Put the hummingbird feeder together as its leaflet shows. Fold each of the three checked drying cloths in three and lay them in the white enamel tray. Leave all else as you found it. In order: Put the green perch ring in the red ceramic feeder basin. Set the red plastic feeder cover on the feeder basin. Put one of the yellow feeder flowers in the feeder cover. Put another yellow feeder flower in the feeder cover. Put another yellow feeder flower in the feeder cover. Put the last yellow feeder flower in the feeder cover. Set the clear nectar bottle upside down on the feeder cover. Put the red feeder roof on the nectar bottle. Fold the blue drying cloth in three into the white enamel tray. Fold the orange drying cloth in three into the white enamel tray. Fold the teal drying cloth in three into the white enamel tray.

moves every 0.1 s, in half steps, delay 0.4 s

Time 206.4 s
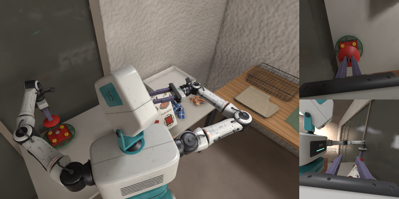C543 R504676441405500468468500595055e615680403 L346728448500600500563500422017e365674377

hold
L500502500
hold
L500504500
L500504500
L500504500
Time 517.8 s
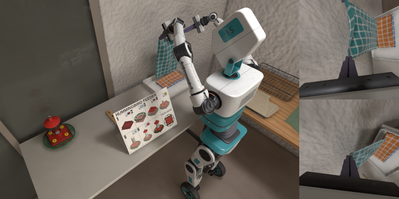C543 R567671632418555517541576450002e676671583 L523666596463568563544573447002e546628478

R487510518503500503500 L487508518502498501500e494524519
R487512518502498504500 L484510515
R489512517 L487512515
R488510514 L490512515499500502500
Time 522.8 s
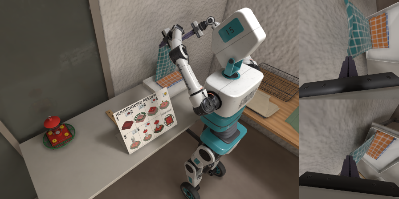C543 R570686632423563507548565441002e675676584 L525682595465574557547567442002e542634482

R514512483491500492500 L513512485495500496500
R514512483491500492500 L513514485493500496500
R513514485489500491500 L513516485493500496500
R510516488489498491500 L512518486495498496500
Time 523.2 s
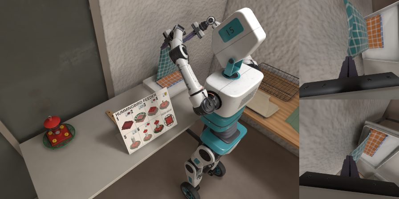C543 R573689628427568502551558437002e675675584 L528684591466578553549563439002e541633481

R508518488489500491500 L510520488495498496500
R508520488491500492500 L509520489494500498500
R509520487491500492500 L509522489493500496500
R510520488489500491500 L509520489494500495500
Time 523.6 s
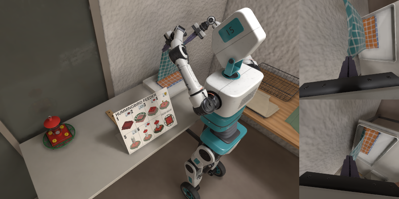C543 R576692625431572497555550433002e676675584 L530687588468581550551559437002e541633480

R509520489489500491500 L509520489495500496500
R509518489491500492500 L509520487495500496500
R509520489491500492500 L509520487495500496500
R509520489491500492500 L509520489494500498500
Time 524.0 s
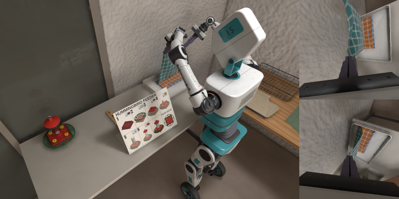C543 R578696622435576492557541429002e675675584 L532692586470583546553555435002e540633480

R509520489489500491500 L509520489494500498500
R510520488489500491500 L509522489495500496500
R510520488489500491500 L509520489495500496500
R506518490489500491500 L509520489494500495500
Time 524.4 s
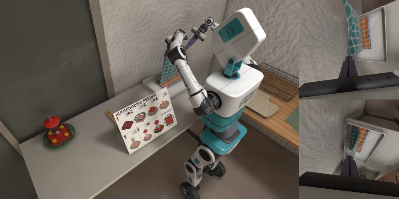C543 R579700620440579486560533427002e673675584 L534696583472586544554551433002e539633479

R505518491489500491500 L508520491494500495500
R504516495489500491500 L504518495
R503514497491500492500 L501514498497500497500
R501510498492500494500 L501512498
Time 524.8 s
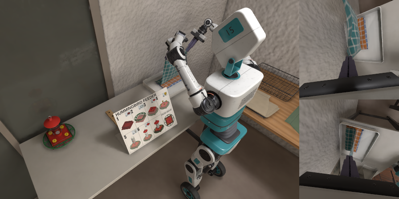C543 R582704617445581480561523424002e672676584 L536700581474588540555548432002e538634480

R502508501494500495500 L501508498498500499500
L500504500
hold
hold
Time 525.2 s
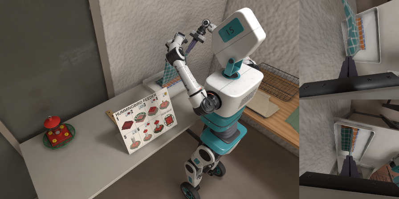C543 R582708616450582473562513423002e668676584 L537704580477590538556544430002e538636481

hold
hold
hold
hold
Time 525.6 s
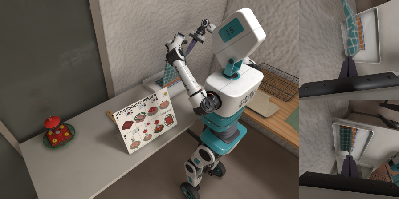C543 R582708616451583472563511423002e666675584 L537705580477590537557544430002e537636481

hold
R500504500 L500502500
R501508498502500501500 L500506500
R501514498503500503500 L500512500
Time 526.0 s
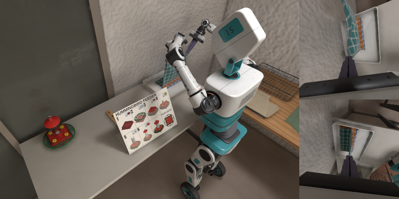C543 R582708616451583472563511423002e666675584 L537705580477590537557544430002e537636481

R500516500503500503500 L501514498
R498520499505500504500 L501518498
R500524500506500505500 L498520499e505500504
R499522504506500505500 L497520503e503502505
R496520507506500505500 L496518507502500501500
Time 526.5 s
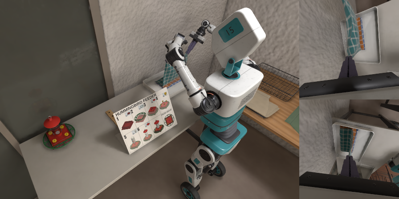C543 R582710616450583473562512423002e668677584 L537706580477590537557544430002e537637481

R491518508506500505500 L491520511503500503500
R488520511506500505500 L490518512503500503500
R488518514506500505500 L490516512503500503500
R491518513508500506500 L490516512503500503500
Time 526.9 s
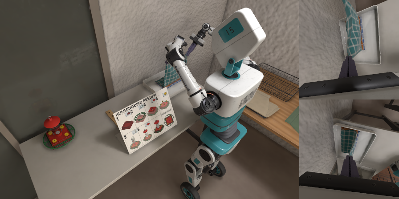C543 R582715616448582476562518424002e672680584 L537710580477590537556544430002e537637482

R491518513508500506500 L490518512503500503500
R491516513508500506500 L490518512505500504500
R488516514506500505500 L488516514505500504500
R488518514506500505500 L488516514503500503500
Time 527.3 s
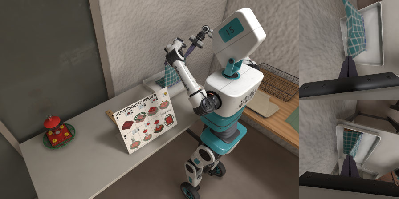C543 R580719619445581480561524425002e673682584 L535714582475589539556546431002e537639483

R488516514508500506500 L488516514503500503500
R487516515508502506500 L488516514503500503500
R487516515508502506500 L488514514503500503500
R487516515508500506500 L487514515503500503500
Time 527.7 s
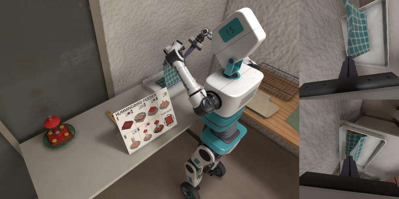C543 R578723622441579484560530426002e673685584 L533718585473587542555550433002e537641485

R488516514506500505500 L487516515503500503500
R490516515506500505500 L487516515503500503500
R489514517509500505500 L490516515503500503500e494522508
R487514515508500506500 L490514515505500504500e489524507
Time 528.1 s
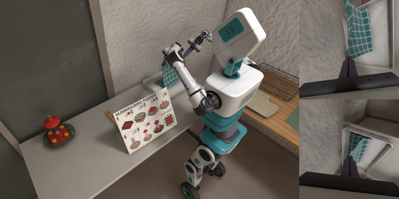C543 R575726625437577489558537428002e674687584 L530721588471585543554552434002e537644487

R487516512506500505500 L486516514e495520506
R488516514506500505500 L487514515503500503500e501518508
R487514515508500506500e497504500 L490514515503500503500e499518507
R487514515508500506500 L490514515503500503500e498520506
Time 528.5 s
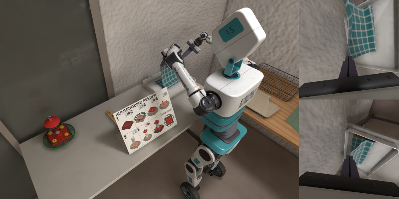C543 R573730628434575493557543430002e673689584 L528725591470584545553554435002e537648489

R489514517506500505500 L487516515503500503500e496524507
R490516515506502505500 L487516515503500503500e496524505
R489514517506502505500 L487516515503500503500
R488514514507500504500 L488516514503500503500
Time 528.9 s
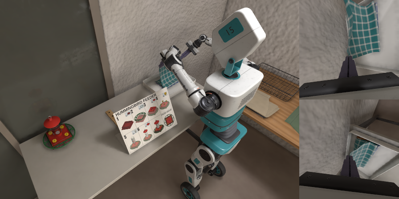C543 R570733631431573496555548432002e672691584 L525728595468582547552557436002e536653491

R487516515506500505500 L488514514503500503500
R487516515508500506500 L487514515
R487514515508500506500 L487514515503500503500
R488514514506500505500 L488514514
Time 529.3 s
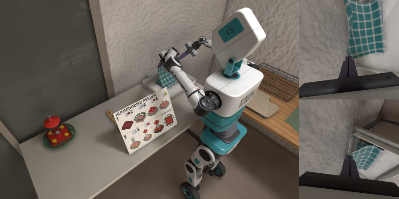C543 R567736635429570500553554434002e670693583 L522732598467581549551559437002e536658493

R490512512505500504500 L490514512503500503500e498526506
R491510511505500504500 L491512511e496526505
R492508509505502504500 L492510509
R495506506 L496506507502500501500
